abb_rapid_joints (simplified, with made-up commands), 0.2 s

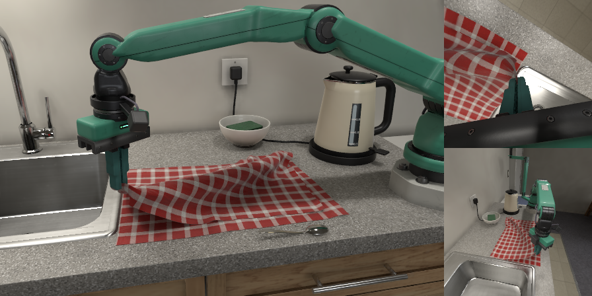R joints -47 62 38 77 50, 455 487 108, 4 4 -100, 5 100 4, 2. Camera -6 842 400, 52 -76 -38, -83 -56 -1
MoveAbsJ [-46.9,61.8,37.6,77.3,49.9], v10, fine, tool0;
g_MoveTo 2.5;

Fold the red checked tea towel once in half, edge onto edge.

MoveAbsJ [-48.8,65.0,33.5,76.2,51.8], v150, fine, tool0;
g_MoveTo 0.0;
